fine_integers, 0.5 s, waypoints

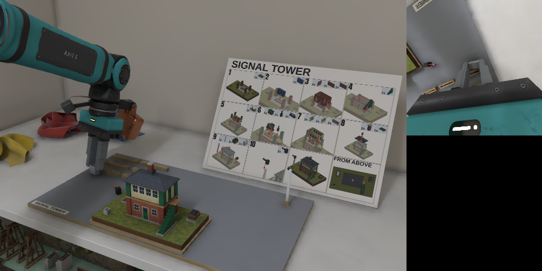R 687 20 39, -24 10 -97, 38 92 0, 23. Camera -62 -475 450, 89 27 -36, 29 -96 2
68680,1978,3895,-5591,-28258,-704,2286

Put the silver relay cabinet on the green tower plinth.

64111,-3600,6895,3982,-28518,522,1482
